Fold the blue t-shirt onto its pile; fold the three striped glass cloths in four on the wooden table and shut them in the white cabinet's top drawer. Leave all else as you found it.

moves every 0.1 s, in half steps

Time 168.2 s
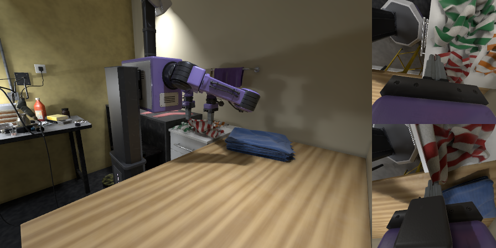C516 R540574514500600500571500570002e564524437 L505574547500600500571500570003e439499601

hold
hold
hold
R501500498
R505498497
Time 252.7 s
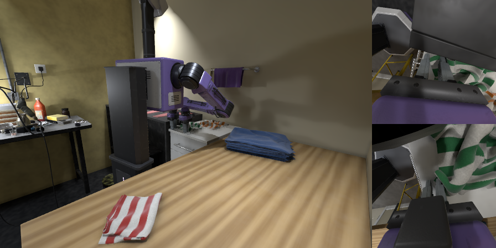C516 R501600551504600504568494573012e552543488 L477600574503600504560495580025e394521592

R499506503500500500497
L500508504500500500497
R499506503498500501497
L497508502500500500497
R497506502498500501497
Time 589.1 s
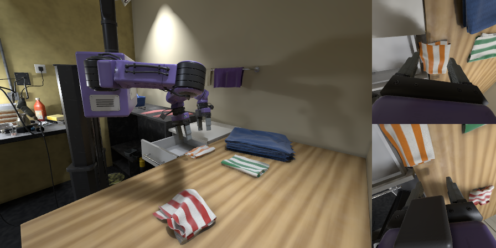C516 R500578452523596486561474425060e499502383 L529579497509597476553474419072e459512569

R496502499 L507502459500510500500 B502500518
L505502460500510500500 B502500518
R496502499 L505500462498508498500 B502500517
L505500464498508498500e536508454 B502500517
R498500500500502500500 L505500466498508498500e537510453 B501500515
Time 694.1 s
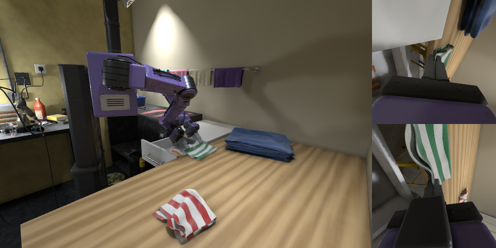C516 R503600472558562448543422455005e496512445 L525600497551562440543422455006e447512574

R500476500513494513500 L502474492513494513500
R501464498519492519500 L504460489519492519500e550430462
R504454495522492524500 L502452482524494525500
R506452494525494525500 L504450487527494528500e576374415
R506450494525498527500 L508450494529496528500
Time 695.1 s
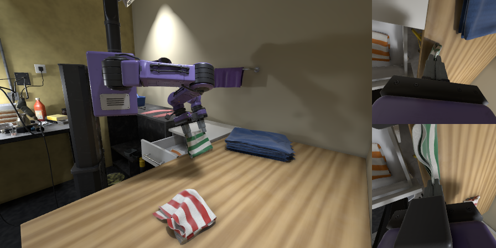C516 R505580470533592478568461438005e510501413 L528580495526592470568460439006e459482560

R503446505525490527500 L489448513524490529500
R503446509521484526500 L487446521523486526500
R503450516518478523500e498504415 L481448532520480523500
R503458524515474520500e496512436 L477456543517474520500
R501470530510468516500e496522448 L471470550511468516500
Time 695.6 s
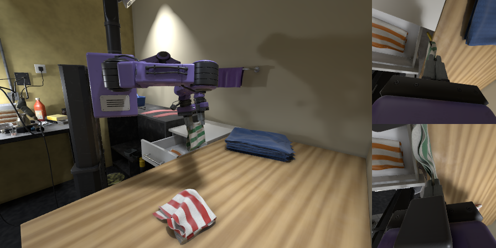C516 R506571472519598494580481443005e511499398 L525570498513598485580481443006e459473554

R502482532506466513500 L467484550506464513500
R500494532502462507500 L460496550504462508500
R500502532501462504500 L457504549503462505500
R498502533501460503500 L456502551503462505500
R499500535501462503500e499524491 L454500550501460504500
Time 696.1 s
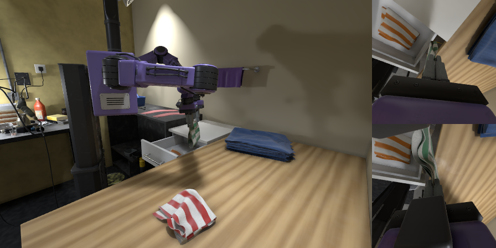C516 R507568478513599500593488466005e511502399 L518568508510599490593488466006e454465556

R496500537501462504500 L452500550501460504500
R496502539501462504500 L452502550501460504500
R495500541501462504500 L452500550503462505500
R495502541503462503500 L450502549503462505500
R496500543503462503500e497524501 L450502549501462504500
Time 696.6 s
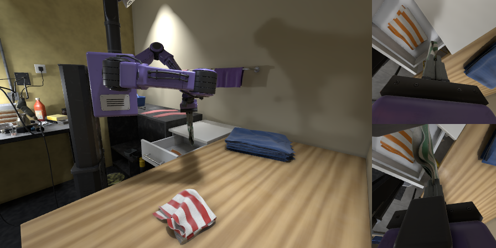C516 R507568486509600504600491496005e511505404 L508568519509599494600491497006e447459559

R496500545501460503500e497526510 L450502549501462504500
R495502549499460502500e496526518 L450502549501460504500
R495504553499460502500e496524520 L448504550501460503500
R493506559499462502500e494520530 L448506550501460503500
R493508565500462500500e493520535 L445508552499462502500
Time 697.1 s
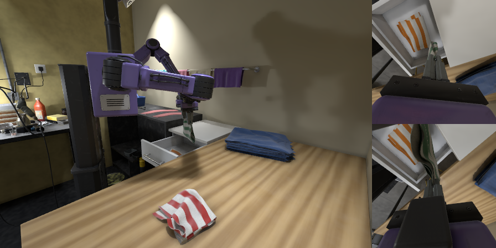C516 R507569497505600506597494525005e510509412 L498569529508600496597493525006e440453560

R492508569500462500500e490522537 L443510551499462502500
R491512573502462501500e488526538 L443514553500462500500
R491514573502462501500e485526539 L445516552500460500500
R492518571500462500500e483522545 L448518548501460503500
R493520567500462500500e481526540 L452520543501462503500
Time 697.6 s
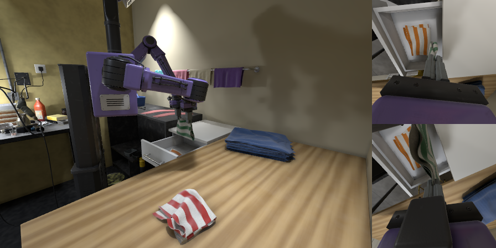C516 R505571511502600507586495551005e506513425 L487571539508600498585494552006e434449560

R493522561500460500500 L456524538501462503500
R493530554503464499500 L462530534500464500500
R493540546503468499500 L469542532500468500500
R495556541503478499500 L477556526501478498500
R496572532503486499500e482540511 L484572524503486499500
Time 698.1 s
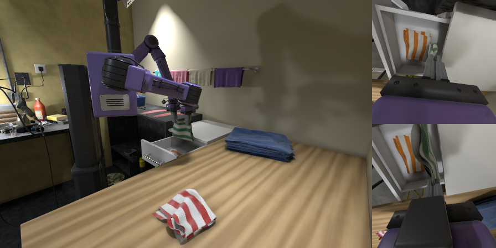C516 R504579522500600508572494570005e501518436 L480579545508600500571494570006e437449557

R499578523501492496500e484542503 L492576518503492499500e579540458
R498570514e489538494 L496568513
R498548508 L498548508501498498500
R498526506503500499500
R497510503 L495510503
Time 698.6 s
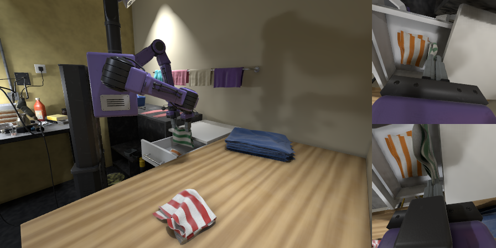C516 R504590524501600508570493572005e497524439 L480590547508600501570493572006e449455551

hold
hold
hold
hold
hold
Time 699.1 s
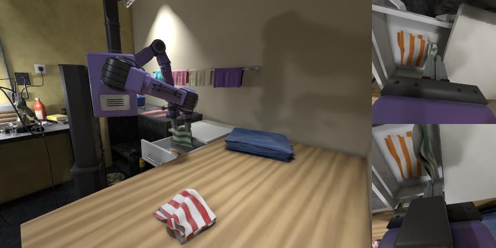C516 R504590524501600509570492571005e497524439 L480590547509600501569493572006e449455551

hold
hold
hold
hold
hold
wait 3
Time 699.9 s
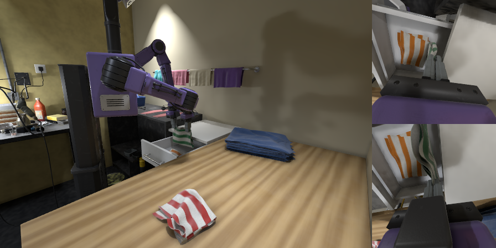C516 R504590524501600509570492571005e497524439 L480590547509600501569493572006e449455551

hold
hold
hold
hold
hold
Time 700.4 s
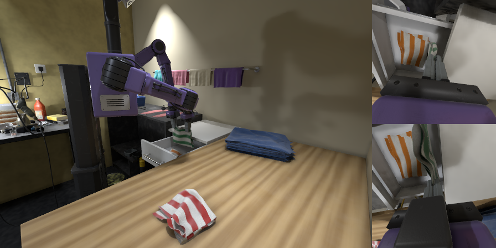C516 R504590524501600509570492571005e497524439 L480590547509600501569493572006e449455551

hold
hold
hold
hold
hold
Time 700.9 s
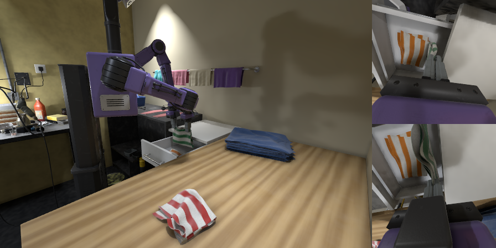C516 R504590524501600509570492571005e497524439 L480590547509600501569493572006e449455551

hold
hold
hold
hold
hold
hold
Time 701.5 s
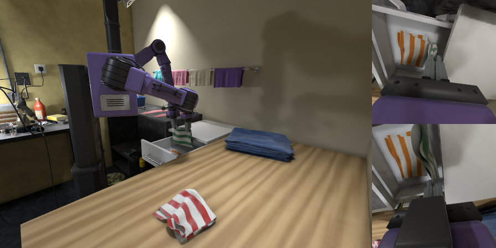C516 R504590524501600509570492571005e497524439 L480590547509600501569493572006e449455551

hold
hold
hold
hold
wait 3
Le511500485
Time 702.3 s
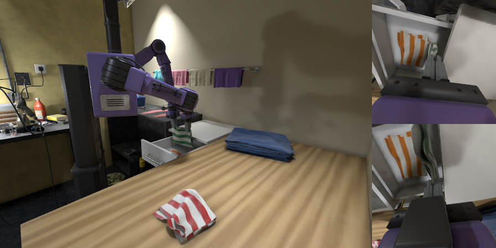C516 R504590524501600509570492571005e497524439 L480590547509600501569493572006e449455551

Le516498471
Le521498463
hold
Le516498463
hold
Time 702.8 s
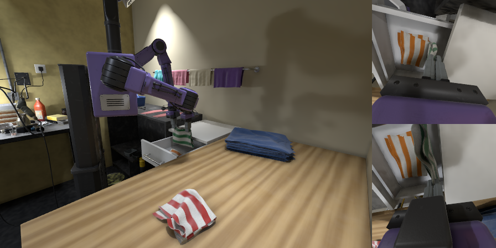C516 R504590524501600509570492571005e497524439 L480590547509600501569493572006e451455547

Le517498461
hold
Le517498461
hold
Le516498459
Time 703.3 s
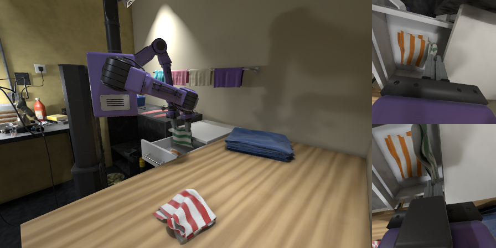C516 R504590524501600509570492571005e497524439 L480590547509600501569493572006e452455544

hold
R496510501 L495512503
R495524496 L493524502501500498500
R492544491501500498500 L488544498503500497500
R491562489503500497500e503534465 L483560494504500495500
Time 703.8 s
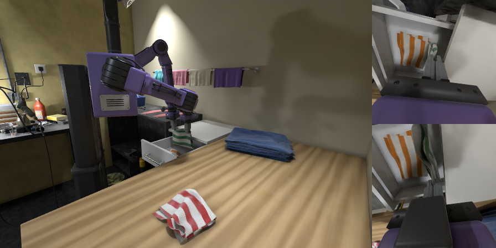C516 R504593523502600509570492571005e497525438 L479593547509600502569492572006e454457544

R486572485506500496500 L479572487506500496500e546558481
R479576481506500494500 L476576482506500494500e546564481
R474574477506500494500 L473574479506500494500e545564477
R471572474506500494500 L470570476507500492500
R468566469506500494500 L466566470506500494500
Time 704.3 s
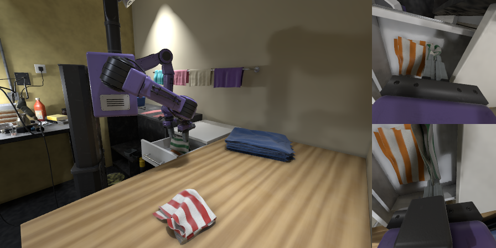C516 R500608519506599513569487571005e495533433 L475608543513599506569487571006e462471546

R463562465506500494500 L461562466506500494500
R458556461506500494500e508530444 L458556461504500495500
R455554458e504530442 L455552458504500495500
R452550455503500497500e504528442 L451548457504500495500
R452546455e503522446 L449546456
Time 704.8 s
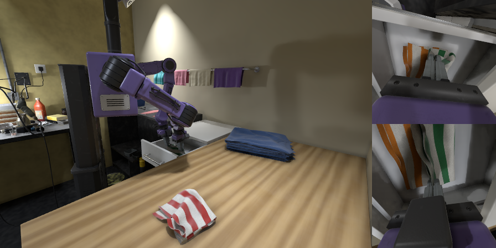C516 R492620511510598517569481570005e495539425 L467620534517598510568481571006e468485541

R455540458e503518451 L455538458
R463530465 L462530467
R474520477 L475520479
L484512491
hold
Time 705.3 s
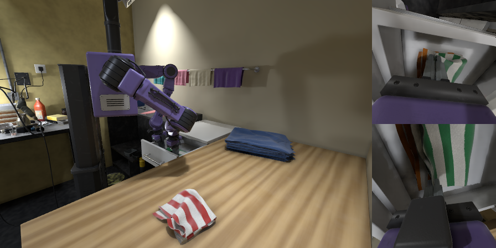C516 R485626504510598518568480570005e495542420 L460626527517598510568480571006e471493537

hold
hold
hold
hold
R500502500 L499502504
hold
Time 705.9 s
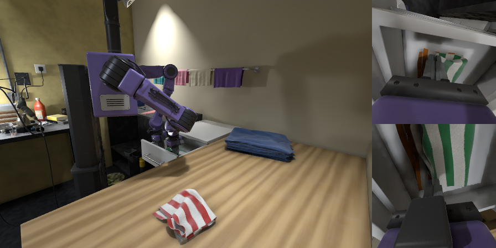C516 R485626503510598518568480570005e495542420 L460626527517598510568480571006e471493537

hold
L499502504
hold
hold
hold
hold
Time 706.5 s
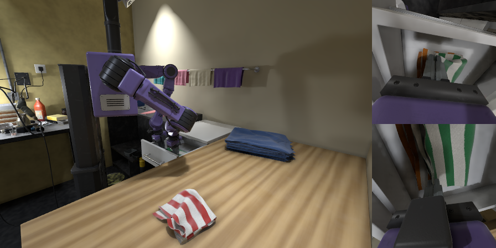C516 R485626503510598518568481570005e495542420 L460626527517598510568480571006e471493537

hold
hold
hold
hold
hold
hold
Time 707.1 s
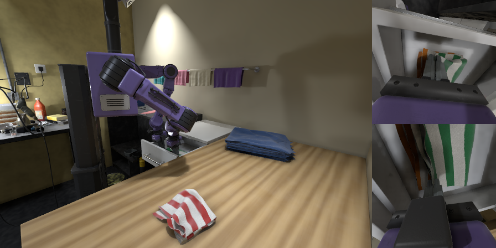C516 R485626503510598518568481570005e495542420 L460626527517598510568480571006e471493537

hold
L497502503
hold
R497502501500500500514 L497502503500500500514
R497502501500500500512 L497502503500500500512
hold
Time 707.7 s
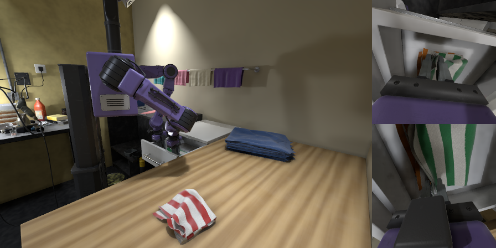C516 R485626503510598518568480570017e495542420 L460626527517598510568481571018e471493537

hold
hold
R491506495495500503500 L490504497494500504500
R485508489489500509500 L483506488491500510500
R474500477482500515500 L473500479485500514500
R468486470481500519500 L468488470479500518500
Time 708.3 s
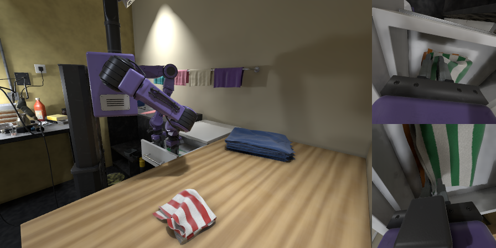C516 R483626501504599512569489571017e495542420 L458626525512599505569488572018e470493539

R472460476484500516500e520482477 L471464478482500515500
R483440486488500511500e524476478 L485440489488502511500
R496422499494504506500e528468478 L497424501494506506500
R504416501497508503500e530460478 L506418506497510503500
R510416501497512501500e531458475 L514418509497512501500
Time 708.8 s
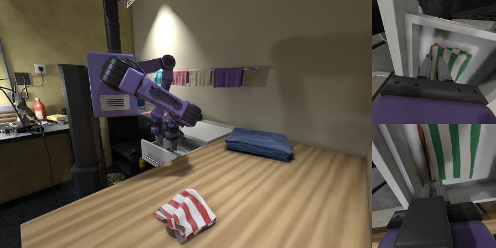C516 R481614498498600506571498570017e499536419 L456614522505600497571498570018e466479543

R513418498497514501500e530458472 L520420509499512502500
R516422497497514501500e529458469 L527422509499514502500
R516422495497512501500e528458467 L530426510499512502500
R517434493497510501500 L529436509499512502500
R515448494497508501500 L525450508500508500500
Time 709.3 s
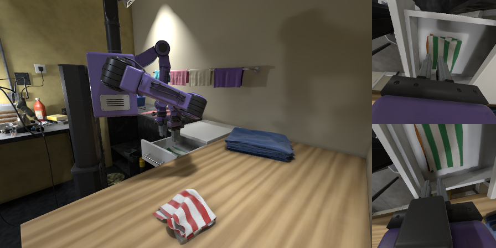C516 R485596497498600505578499563017e504528417 L462596524504600496578500563018e459459537

R509470499 L515470507500506500500
hold
R499498502 L501498504
hold
hold
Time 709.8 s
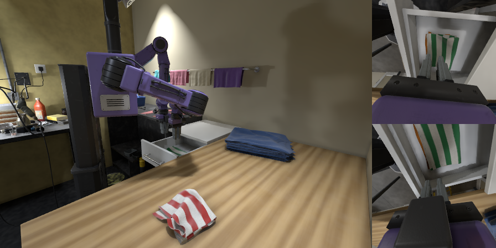C516 R486593497497600504579500562017e505525417 L464593524503600496579500562018e456455535

R501482496500500500526 L501486509500500500526
R506460489e514478465 L508466515
R514430475499500497500e521462450 L519438527502500501500
R521412461e523450436 L524422535
R533414437497510497500e523444417 L533420542504502501500
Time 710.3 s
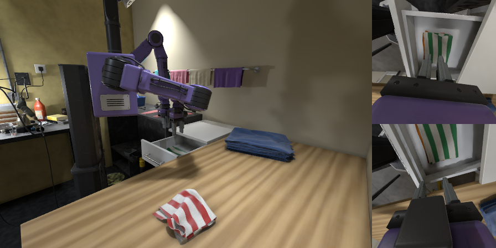C516 R488583493498600504579499562043e508519413 L467584527503600497579500562018e449447532

R543428419496520499500e518448394 L534430543503504503500
R550450405496528499500e508460379 L537446542503506503500
R553462397496530501500e498468371 L536458537503506503500
R554474392496528499500e487472365 L532470531502506501500
R551478388496526499500e475482364 L527478528502506501500
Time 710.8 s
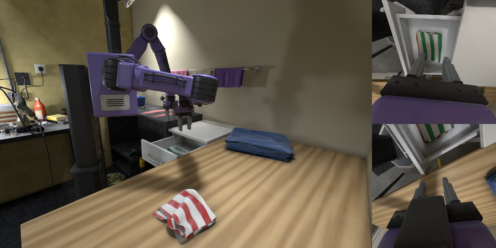C516 R499572474499600503588499547043e510510393 L475572535501600499581500559044e441440528

R551486388496524499500 L524484525502506501500
R548490392496524501500 L520490521502506501500
R541496406496520501500 L518494516502504501500
R531498426496514499500 L513498513502504501500
R517500455e471500442
